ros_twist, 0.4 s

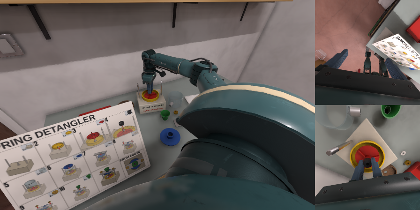R 507 -521 124, 1 0 -100, -38 92 0, 22. L 463 230 390, 0 0 -100, 0 -100 0, 110. Base. Head -51 41. Camera 82 -65 551, 47 -58 -66, -78 -63 0

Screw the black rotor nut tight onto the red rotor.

right_twist: {linear: {x: 0.001, y: -0.001, z: 0.000}, angular: {x: -0.01, y: 0.00, z: -0.07}}
right_gripper: {position: 0.017}
left_twist: {linear: {x: 0.000, y: 0.000, z: 0.000}, angular: {x: 0.00, y: 0.00, z: 0.00}}
left_gripper: {position: 0.110}
cmd_vel: {linear: {x: 0.000, y: 0.000}, angular: {z: 0.000}}
head: {pan: 0.00, tilt: 0.00}
